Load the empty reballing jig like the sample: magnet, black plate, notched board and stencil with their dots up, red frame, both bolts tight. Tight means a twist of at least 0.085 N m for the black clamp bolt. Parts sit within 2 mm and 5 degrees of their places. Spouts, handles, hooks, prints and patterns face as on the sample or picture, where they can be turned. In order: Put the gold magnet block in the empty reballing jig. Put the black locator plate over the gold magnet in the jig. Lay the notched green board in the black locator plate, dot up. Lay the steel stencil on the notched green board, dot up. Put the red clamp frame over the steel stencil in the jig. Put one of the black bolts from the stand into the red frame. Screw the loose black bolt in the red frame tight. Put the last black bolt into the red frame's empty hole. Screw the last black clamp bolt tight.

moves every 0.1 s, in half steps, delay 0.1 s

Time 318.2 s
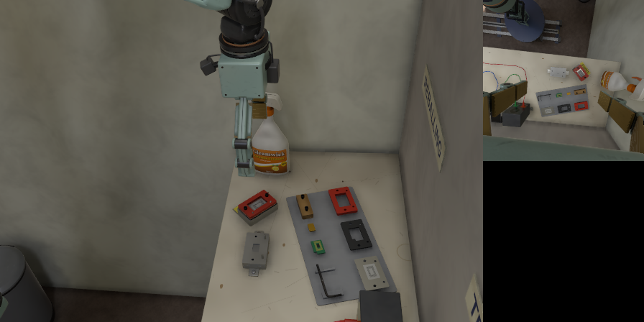C541 R491675465500600500517500598176e411531401

hold
R504502500499500497500
R511506502499500494500
R525514502499502487500
R542522501495504478500
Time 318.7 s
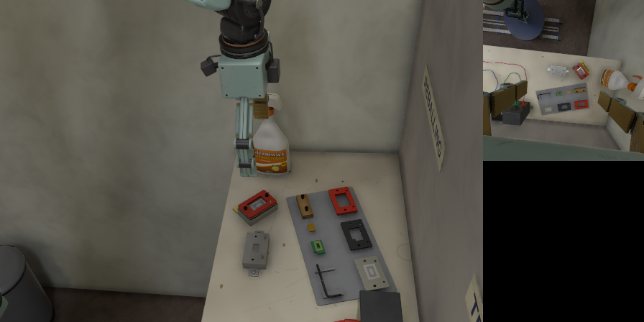C541 R493676465504600499518500598176e411532401

R555524499493504470500
R559522500493504467500
R558516499494504465500
R558510499494504465500
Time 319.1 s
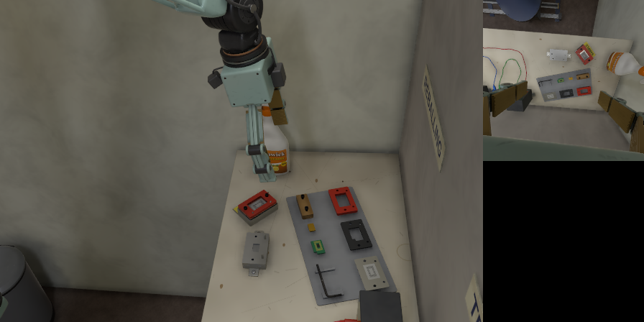C541 R506681465527596494522501598176e411533405

R556502497493504462500
R554498496493504462500
R547494497492504464500
R546490494490504463500
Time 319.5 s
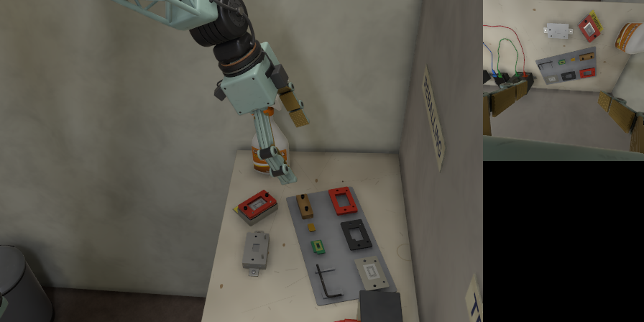C541 R516681464545588489524500597176e410534409

R544486494489504465500
R540480497491504466500
R530480498492502471500
R518486497494500480500
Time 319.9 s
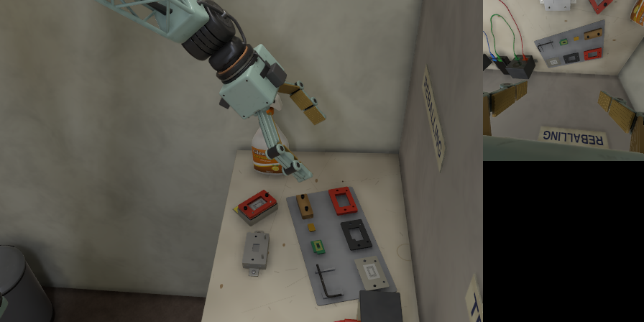C541 R524678463564575482527500596176e409536414

R509490501498500489500
R504496500499500494500
hold
hold
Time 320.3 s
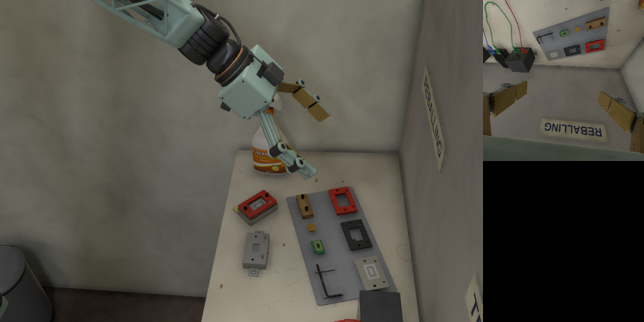C541 R525677463566573482527500596176e409536415

R501500498500502500479
R500506500502504501500
R500514500501508506460
R499532502504520512468
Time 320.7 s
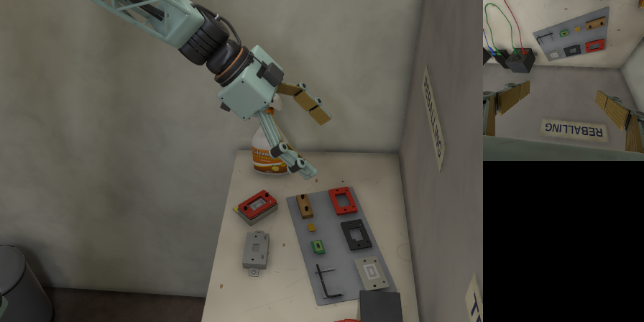C541 R525679463563575479531500595145e410537416

R500552507507532519461
R498570511511540524500
R497580512515544526468
R495582511517544525500
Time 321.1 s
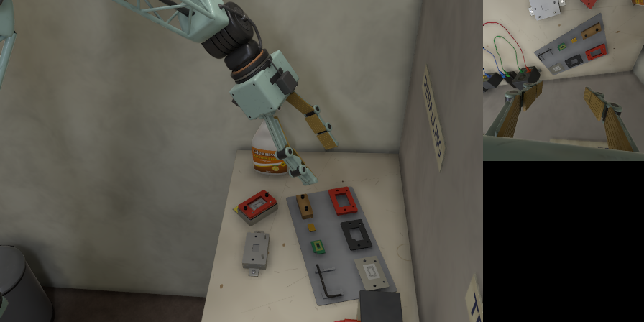C541 R525691464545584471554500584104e421547423

R497584512518544523466
R498584511521544523500
R498584511525544520468
R499582509526544519500
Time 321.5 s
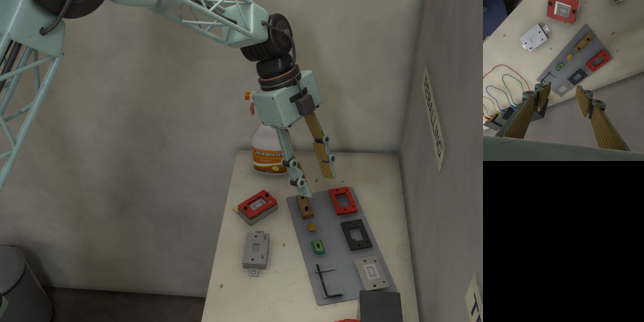C541 R524709467521594472579501562061e435559428

R498582511528544515467
R500582512529544514500
R496582510530544512500
R498580511531542508500
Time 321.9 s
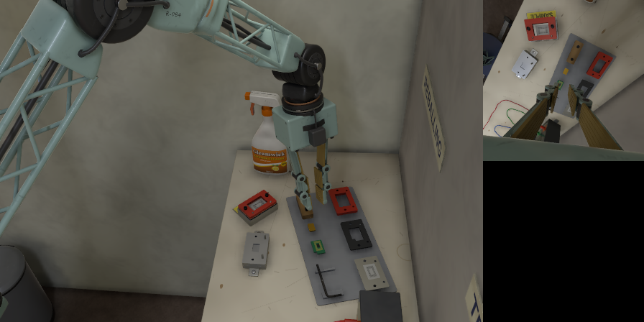C541 R523728470503599487596501529028e447568426

R498580511527536505500
R499572509521526504500
R500562507513514501500
R500540504
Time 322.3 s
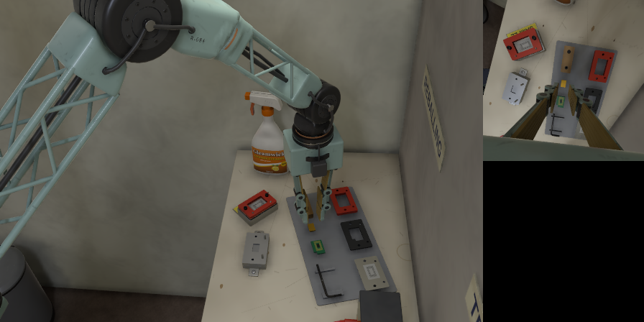C541 R523741472499600498599501514028e454575425

R498520503
R498508499503500499500
hold
hold
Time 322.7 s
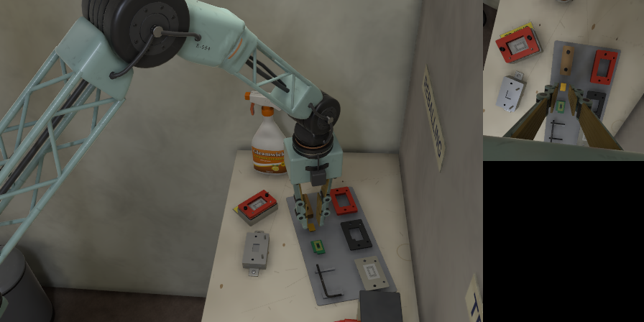C541 R523744472500600500599500513028e455576425

hold
R499502502
R499506502
R499514502
R499518502
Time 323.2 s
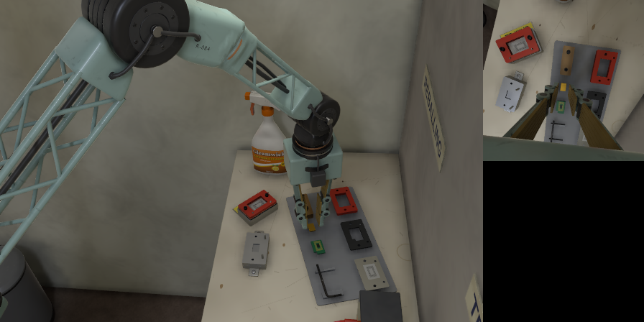C541 R523745472500600500599500513028e455577425

R499518502
R500516500
R500512500
hold
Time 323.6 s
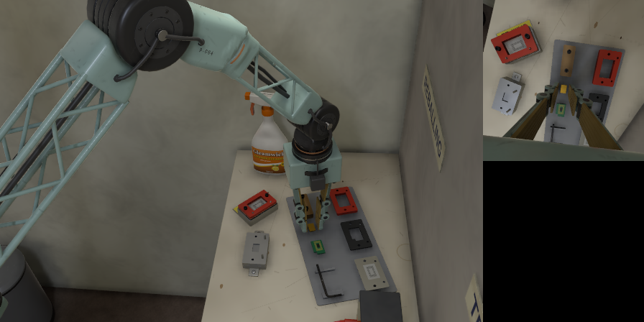C541 R522749472500600500599500513028e456579426

hold
R500500500500500500485
hold
hold
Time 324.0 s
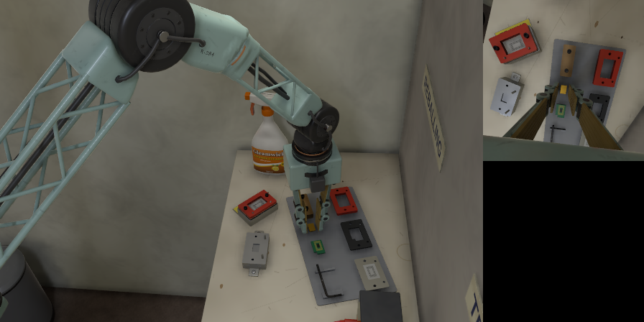C541 R522749472500600500599500513020e456579426

hold
hold
R500494500
R500486500
R497472498
